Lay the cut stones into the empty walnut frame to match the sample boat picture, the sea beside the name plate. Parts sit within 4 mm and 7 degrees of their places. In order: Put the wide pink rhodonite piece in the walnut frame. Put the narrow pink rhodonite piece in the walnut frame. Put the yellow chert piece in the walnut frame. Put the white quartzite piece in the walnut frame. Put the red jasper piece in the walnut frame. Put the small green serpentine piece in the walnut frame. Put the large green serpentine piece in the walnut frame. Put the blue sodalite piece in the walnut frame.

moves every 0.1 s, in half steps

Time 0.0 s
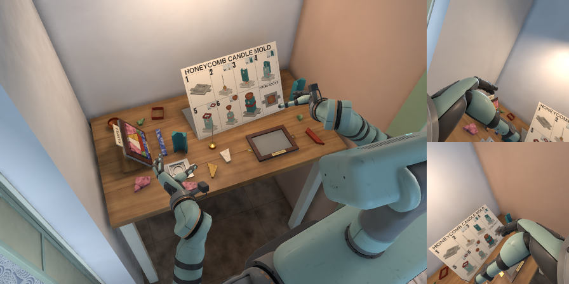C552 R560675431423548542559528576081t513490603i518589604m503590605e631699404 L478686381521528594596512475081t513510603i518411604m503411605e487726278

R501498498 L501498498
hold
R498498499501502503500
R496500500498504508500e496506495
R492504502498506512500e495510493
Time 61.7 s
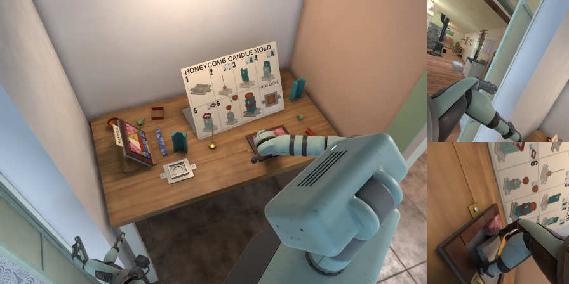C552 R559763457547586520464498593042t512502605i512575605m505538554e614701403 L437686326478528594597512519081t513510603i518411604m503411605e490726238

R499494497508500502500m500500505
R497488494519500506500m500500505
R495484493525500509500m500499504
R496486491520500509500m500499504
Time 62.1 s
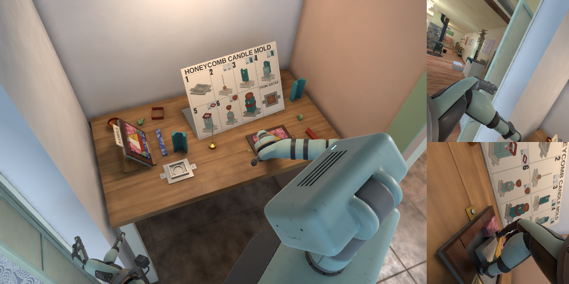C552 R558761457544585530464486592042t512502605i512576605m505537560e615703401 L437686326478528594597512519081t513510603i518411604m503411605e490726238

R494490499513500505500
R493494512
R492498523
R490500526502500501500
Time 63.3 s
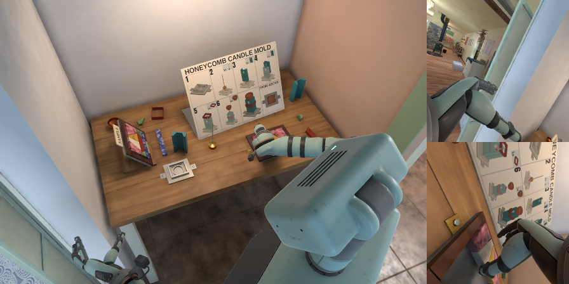C552 R555758463542584535465479591042t512502605i512576605m505536562e613702403 L437686326478528594597512519081t513510603i518411604m503411605e490726238

R499468497
R499482497
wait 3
Rt500499500i500502500
R501496498t500495500i500506500
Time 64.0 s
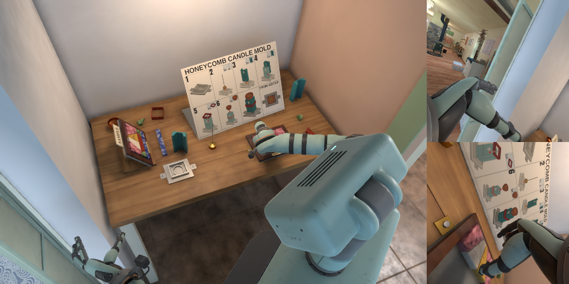C552 R555754463542584535465479591042t512502605i512576605m505536562e613701404 L437686326478528594597512519081t513510603i518411604m503411605e490726238

Rt500491499i500510499
Rt501489499i501511499
hold
hold
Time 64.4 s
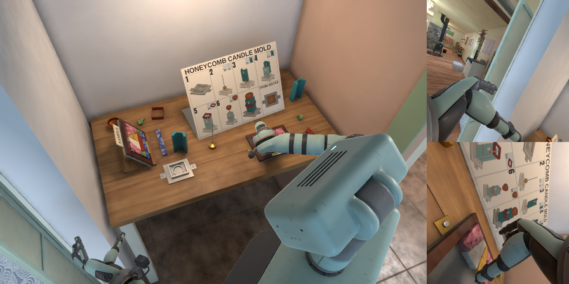C552 R555754463542584535465479591060t513490603i513589604m505536562e614701404 L437686326478528594597512519081t513510603i518411604m503411605e490726238

Ri500501500
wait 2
R509482500497508505500t500507501i500497501
R520470502493518512500t500510499i500492502
R533470502491526516500t500513494i500489497
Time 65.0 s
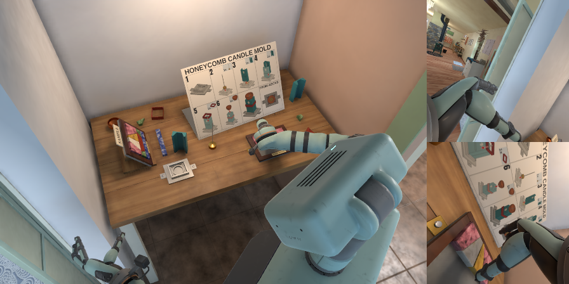C552 R557751463540587530472480594054t513495604i513586605m505536562e615700403 L437686326478528594597512519081t513510603i518411604m503411605e490726238

R544476504491532520500t500513488i500488493
R553480504494536524500t500511488i500488486
R560486503494540527500t500509491i500490489e529500477
R565490502496542528500t500503496i500492493e530498475
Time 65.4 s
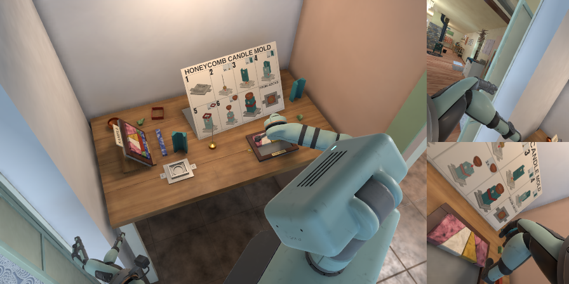C552 R568748464529594515501484599030t513510592i513569594m505536562e621700399 L437686326478528594597512519081t513510603i518411604m503411605e490726238

R567490503499542527500t500502498i500497498
R570492502501542528500t500503499i500501499
R570496502503542527500t500505499i500499499m500500499
R568498501506542526500t500501500i500499500m500501500
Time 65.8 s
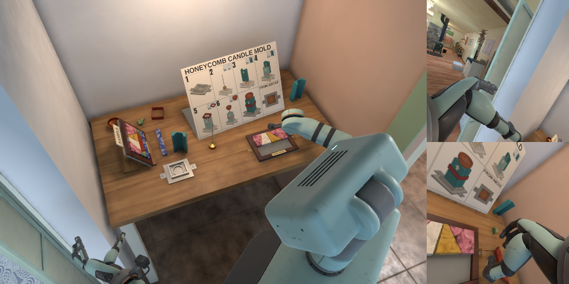C552 R583747465511599508535488593026t513514590i513567591m505536562e627701392 L437686326478528594597512519081t513510603i518411604m503411605e490726238

R569498499508542527500t500501500i500497500m500500499
R567500498511540526500t500503500i501494499m500500498
R564504499513540523500t500499500i500499500m500500501e518508464
R562508500513542521500i500501500m500500501e512510466
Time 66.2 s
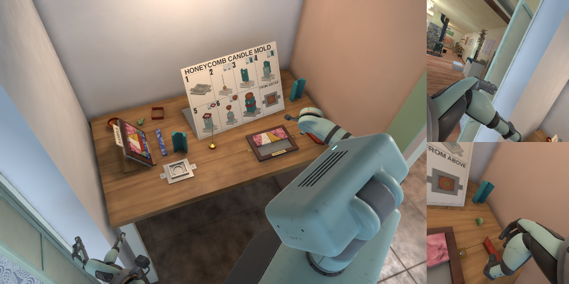C552 R597748465494599514564493577021t513516590i514562590m505537561e632703383 L437686326478528594597512519081t513510603i518411604m503411605e490726238

R558512498516540520500
R549516497515534518500
R538522498514528512500
R522526498510522508500
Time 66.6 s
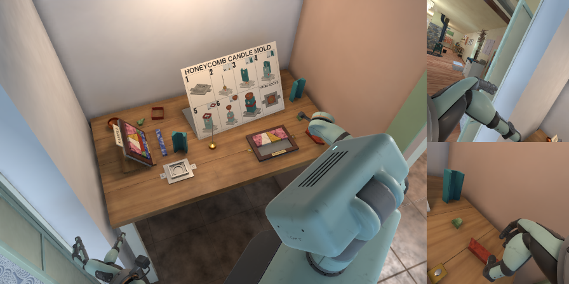C552 R608752466486595527583496556025t513514590i513565591m505537562e632707376 L437686326478528594597512519081t513510603i518411604m503411605e490726238

R511528497507514504500
R504518497505506503500
R500504500502502501500
hold
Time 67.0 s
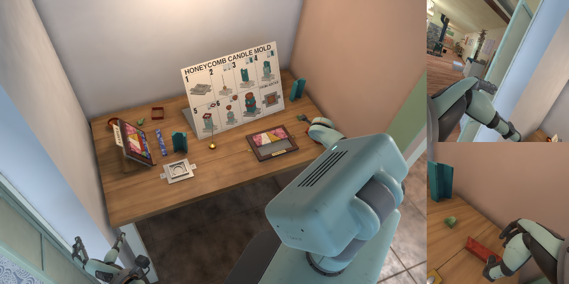C552 R610757466485594531586497551025t513514590i513565591m505537562e630709374 L437686326478528594597512519081t513510603i518411604m503411605e490726238

R499496497
R498498499
R493514508
R489532517
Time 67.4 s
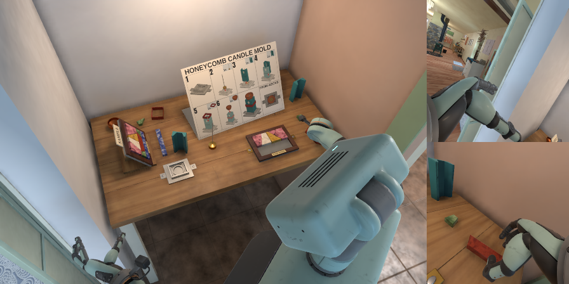C552 R609760467485594531586497550025t513514590i513565591m505537562e629710375 L437686326478528594597512519081t513510603i518411604m503411605e490726238

R489536517e484506521
R491530511t500502500i500498500
R497522505t500501500
R500514500t500504500i500496500m500500498
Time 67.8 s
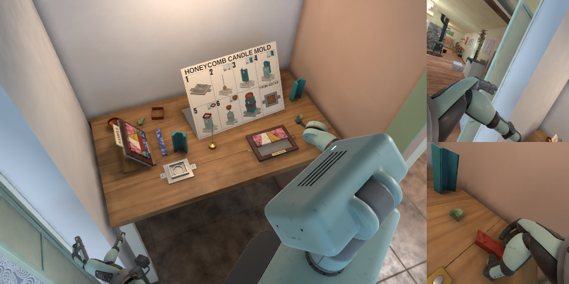C552 R608766470486594531586497550023t513514590i513564591m505537562e626711378 L437686326478528594597512519081t513510603i518411604m503411605e490726238

R498506499t500499500i500500501m499500500
Rt500502500i500498500m500500499
Rt501500500i500501500m500500501
Rt500501500i500497500
Rt501503500i501495500
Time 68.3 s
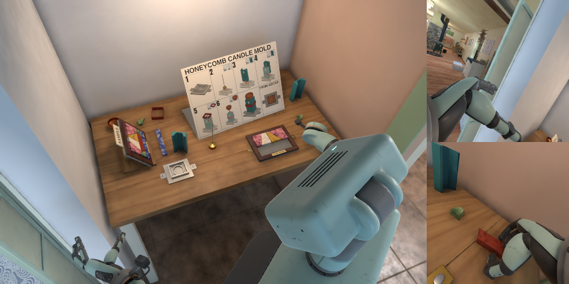C552 R607767470485594531586497550020t514516590i514561591m505537562e626711379 L437686326478528594597512519081t513510603i518411604m503411605e490726238

Rt500504500
Rt501504500i501495500
Rt500504500i500495500
Ri500495500
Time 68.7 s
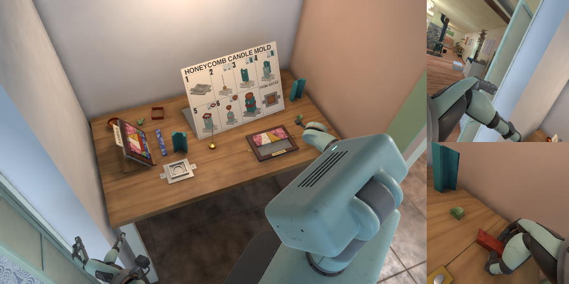C552 R607767470485594531586497550013t514521590i515555591m505537562e626711378 L437686326478528594597512519081t513510603i518411604m503411605e490726238

Rt500503500i500495500
Rt500498500i500499500
Rt500501499i500498498m500500499
Rt500504498i501496497m500500497
Rt500506498i501495497
Rm500500497
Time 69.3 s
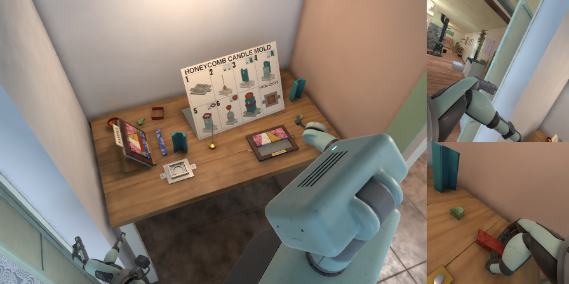C552 R607767470485594531586497551011t514522590i515554591m505537560e626711379 L437686326478528594597512519081t513510603i518411604m503411605e490726238

Rt501505498i501493498m500500497
hold
Rm500500497
R499492497
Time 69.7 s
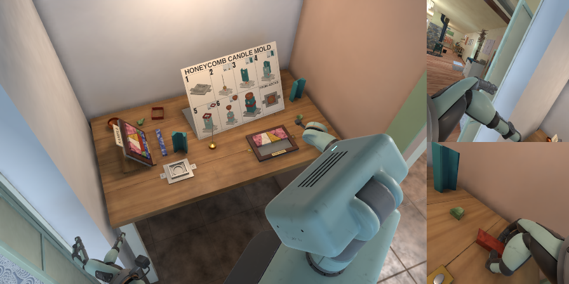C552 R607767470485594531586497551010t515523590i515554592m505537556e626711378 L437686326478528594597512519081t513510603i518411604m503411605e490726238

R498472499
R498446499500498500500m500500498
R497422496500494500500e526480498
R496406495500490500500e531472501
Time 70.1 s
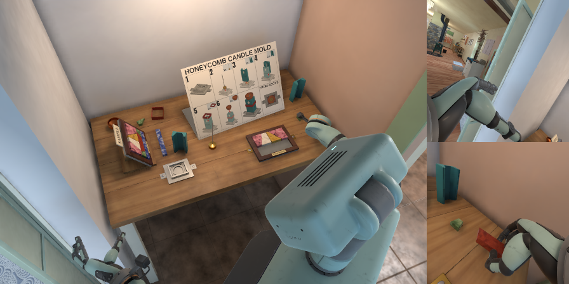C552 R607755469484594531585497553010t515523591i515554592m505537554e629709378 L437686326478528594597512519081t513510603i518411604m503411605e490726238

R489394494498484504500t499505498m500501498e532468504
R482386492497478505500e536460506
R470392488494466506500e536452509
R459404484492456507500e535448510
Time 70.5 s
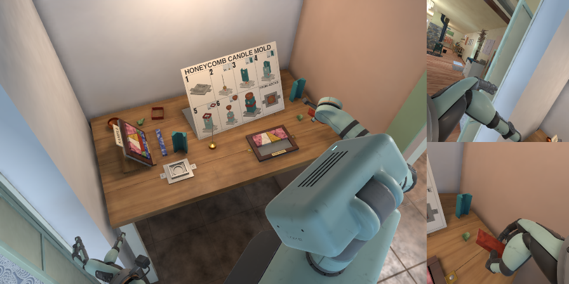C552 R602732467475594524572501570011t514523591i515554592m505538553e637701379 L437686326478528594597512519081t513510603i518411604m503411605e490726238

R451426482492452507500
R444448481492450507500
R443464480493448505500
R441478479495448504500
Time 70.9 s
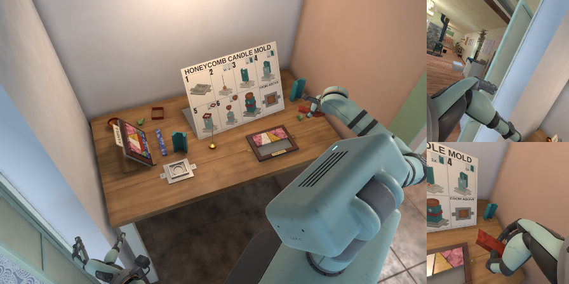C552 R590723463466594507541508591011t514523591i515554592m505538553e642692381 L437686326478528594597512519081t513510603i518411604m503411605e490726238

R439490478499448502500
R439500478500448500500
R438510475504448500500
R440522476506448501500
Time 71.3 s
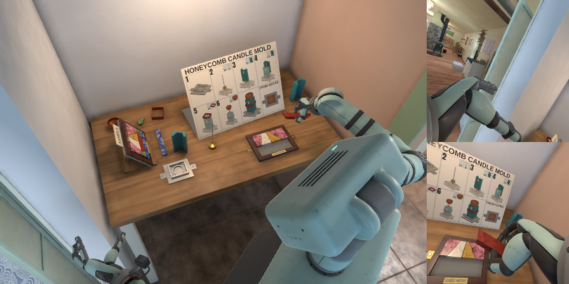C552 R577724457467594496503506600011t514523591i515554592m505538553e641691382 L437686326478528594597512519081t513510603i518411604m503411605e490726238

R442546477508450502500
R445568479511452504500
R457586483511460504500
R471598486510472503500
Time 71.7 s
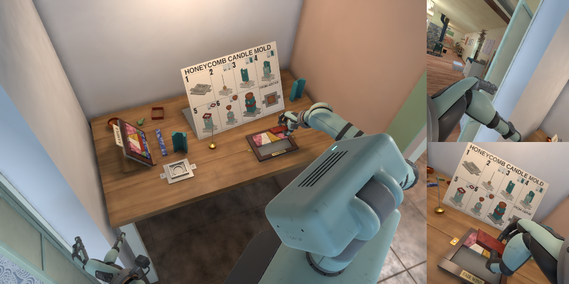C552 R567738454467594492474499597011t514523591i515554592m505538553e637699380 L437686326478528594597512519081t513510603i518411604m503411605e490726238

R484592491506482501500
R491578495502490501500e475536486
R495560497502496501500e478528490
R497542496502498501500e486518492
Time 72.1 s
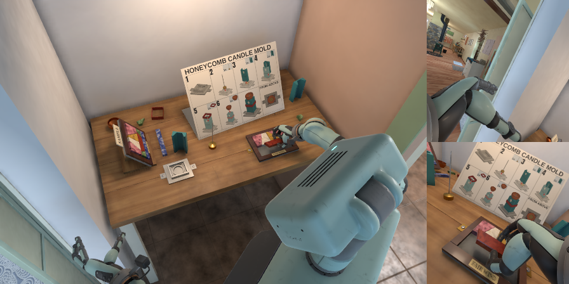C552 R565757453467594491465496594011t514523591i515554592m505538553e632706377 L437686326478528594597512519081t513510603i518411604m503411605e490726238

R499520497
hold
R501498498
hold
hold
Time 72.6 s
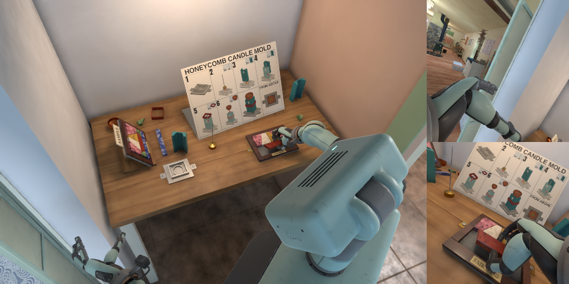C552 R565759453467594491465496593011t514523591i515554592m505538553e631707377 L437686326478528594597512519081t513510603i518411604m503411605e490726238

R501508498499500502500
R501518498501502503500
R500520500501502503500
R500516500
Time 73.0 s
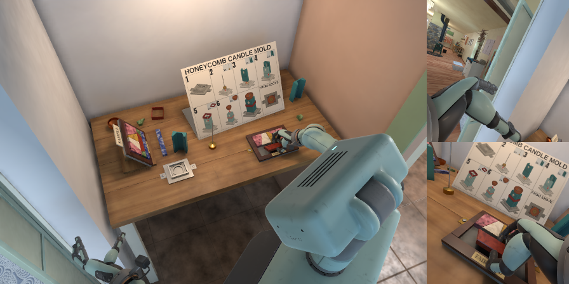C552 R565763453465593491465496594011t514523591i515554592m505538553e630709376 L437686326478528594597512519081t513510603i518411604m503411605e490726238

R498510499
R499506497t501503498i501495498
R499504497t500501499i500498499
Rt500499500i500501500
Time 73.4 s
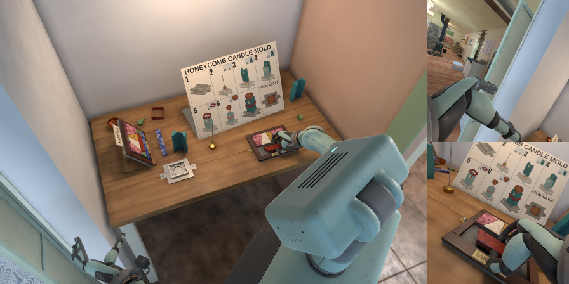C552 R565764453465593492465495594011t514523591i515554592m505538553e630709376 L437686326478528594597512519081t513510603i518411604m503411605e490726238

Ri500501500
Rt500497500i500502500
Rt499497500i499503500
Rt499496500i499504501
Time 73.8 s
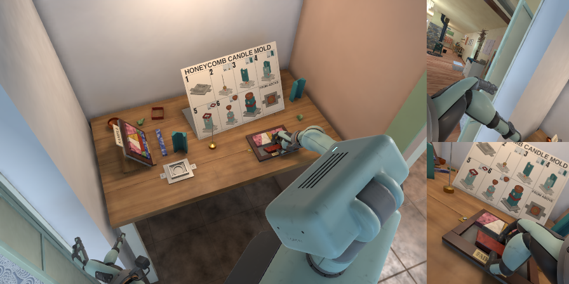C552 R565764453465593492465495594014t514520591i515555591m505538553e630709376 L437686326478528594597512519081t513510603i518411604m503411605e490726238

Rt499497500i499504501
R500502500502500501500i499504501
R500498500517500507500t499498500i499504501
R499492497530500512500
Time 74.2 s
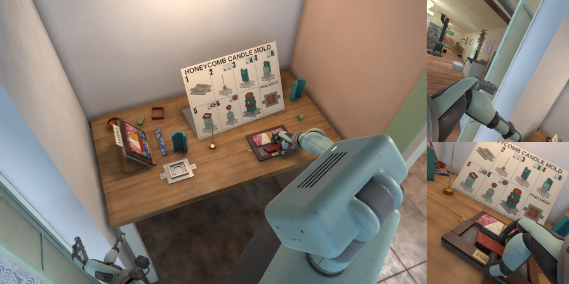C552 R565764453462592500466486593019t514517590i514560592m505538553e630710374 L437686326478528594597512519081t513510603i518411604m503411605e490726238

R499492497533500511500i500501500
R498492499526500510500i500499500
R496496507515500506500t499500501
R493500517
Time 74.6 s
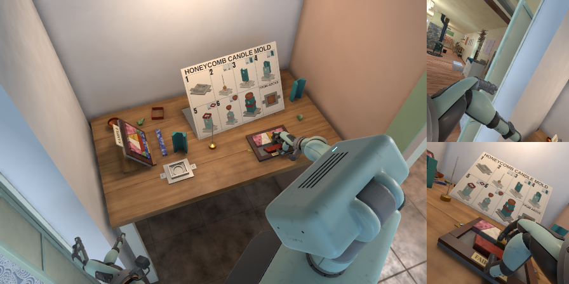C552 R565763454457589514467470589020t513517591i514559592m505538553e630712368 L437686326478527594597512519081t513510603i518411604m503411605e490726238

R491502520t500501501i500499500
R492502518
R495502513
R497502505t499502499
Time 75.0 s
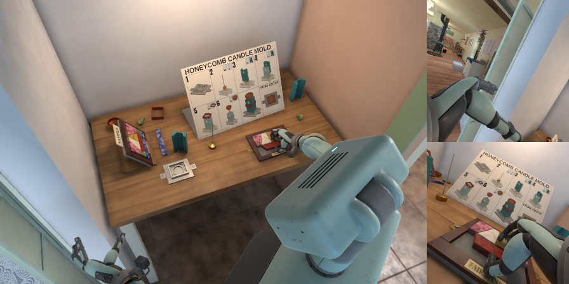C552 R564763457457589514467470590019t514516592i514559592m505538553e629712372 L437686326478528594597512519081t513510603i518411604m503411605e490726238

hold
Rt498503499
hold
R497498501t498502499
R499478502
R499452502500502500500t499499499i500504499m500500501
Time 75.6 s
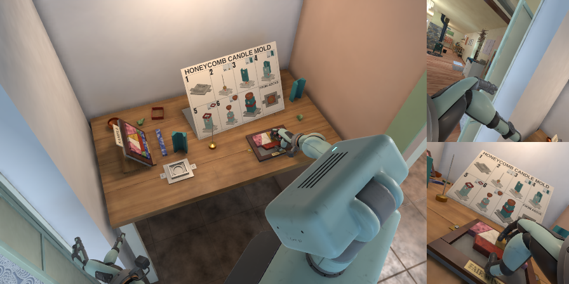C552 R563761457457589514467470590017t513519590i514559592m505538553e629712371 L437686326478528594597512519081t513510603i518411604m503411605e490726238

R504426505500510500500t499494500i499507499m500499505
R510412510497520501500t500495500m500498506
R522418519495532502500t501496500m500499506
R532430529492542502500t501499500i500501500m500500505
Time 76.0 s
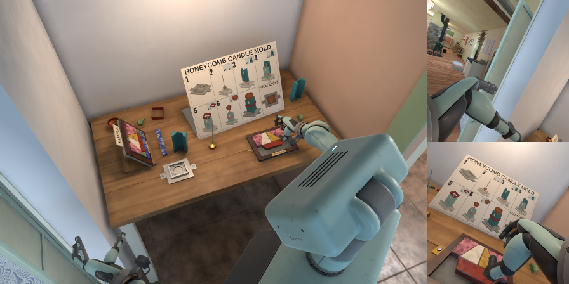C552 R566745460459589518481472594024t512514590i513565591m505536558e627715368 L437686326478528594597512519081t513510603i518411604m503411605e490726238

R538448535492548502500
R541466538492550502500m500500503
R541478541491552504500
R543484542491552504500m500500501
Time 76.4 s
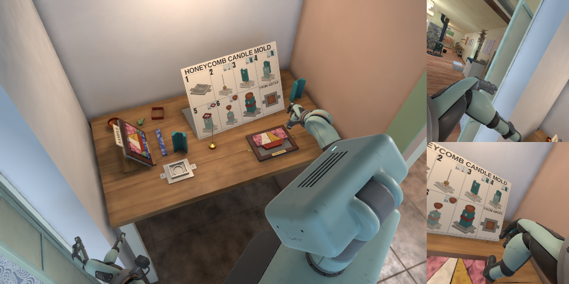C552 R575737469464590526517479596025t513514590i513565591m505536562e616721369 L437686326478528594597512519081t513510603i518411604m503411605e490726238

R543490542493550505500
R544496540493550505500
R543500542494550506500
R543504542494550506500
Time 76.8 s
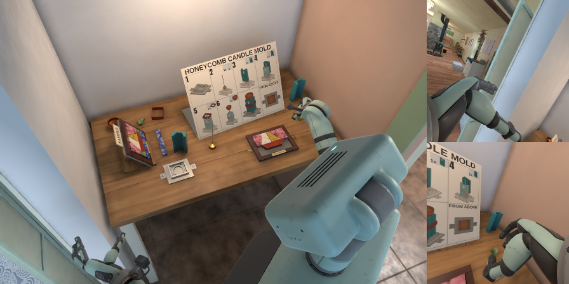C552 R586736478470589533552487584025t513514590i513565591m505536562e604724376 L437686326478528594597512519081t513510603i518411604m503411605e490726238

R543512542494550506500
R543520542496550507500
R540532540499548506500
R536546534499546506500
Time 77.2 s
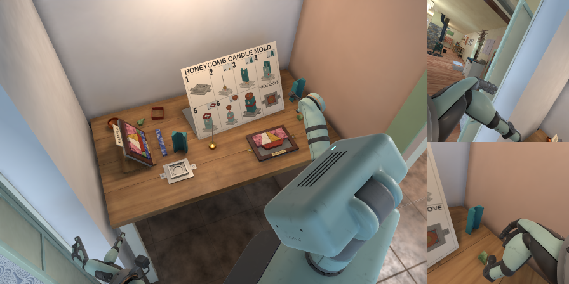C552 R595741488478589539580493560025t513514590i513565591m505536562e593723385 L437686326478528594597512519081t513510603i518411604m503411605e490726238

R526558523500536504500
R515562515501526503500
R507554508499516502500
R504540502
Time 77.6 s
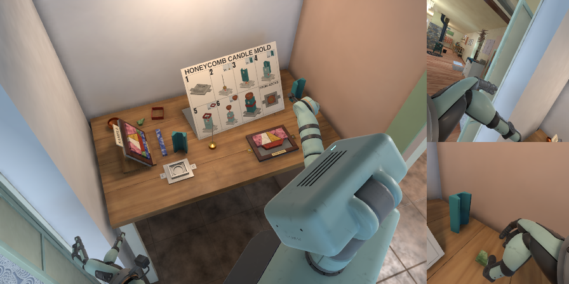C552 R600754492483589543591497542025t513514590i513565591m505536562e588722389 L437686326478528594597512519081t513510603i518411604m503411605e490726238

R501520498500502500500e507498499
hold
hold
hold
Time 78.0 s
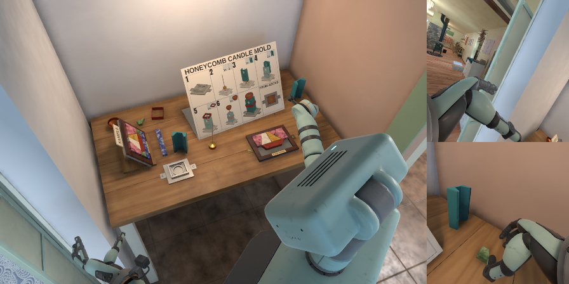C552 R600757492484589543591497541025t513514590i513565591m505536562e589722389 L437686326478528594597512519081t513510603i518411604m503411605e490726238

R493514512
R487532523503500499500
R488534521
R493528512t500502500i500498500
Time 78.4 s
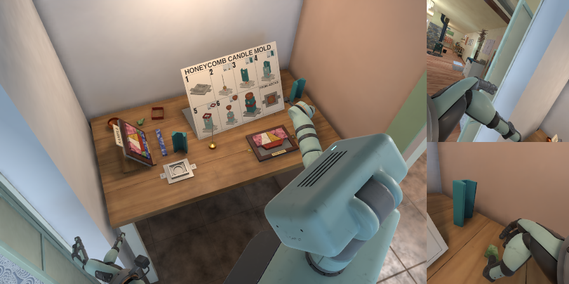C552 R598763496484589544591496541025t513514590i513565591m505536562e588720393 L437686326478528594597512519081t513510603i518411604m503411605e490726238

R497522505t500501500
R498514499t500504500i500496499m500500498
R499504497t500499500i500499500m500501500
Rt500502500i500497500m500500499
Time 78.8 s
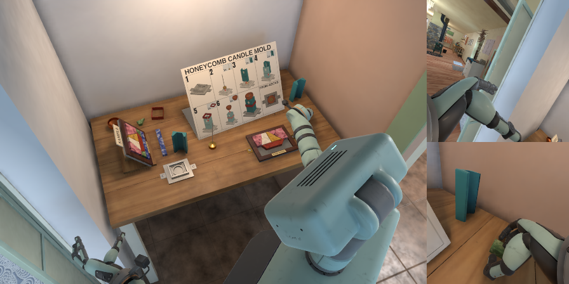C552 R598767497484589544591496541021t513516590i514563591m505536562e588719394 L437686326478528594597512519081t513510603i518411604m503411605e490726238

R501496498t501500500i500501500m500500501
Rt500501500i500498500
Ri500498500
Rt500504500i500495500
Rt501505500
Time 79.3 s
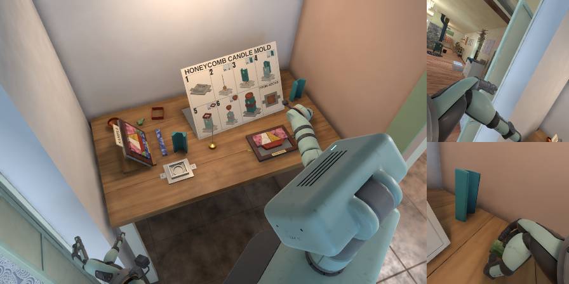C552 R598767497484589544591496541019t513517590i514560591m505536562e588719394 L437686326478528594597512519081t513510603i518411604m503411605e490726238

Ri501495500
Ri501496500
Rt500502500i500496500
Rt500502500i500496500
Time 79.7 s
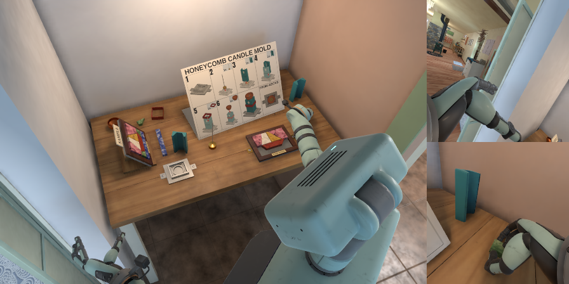C552 R598767497484589544591496541013t514521590i515555591m505536562e588719394 L437686326478528594597512519081t513510603i518411604m503411605e490726238

Rt500499500i500499500
Rt500501499i500497499m500500499
Rt500504498i501495497m500500497
Rt500505498
Rt500506498i501494498m500500497
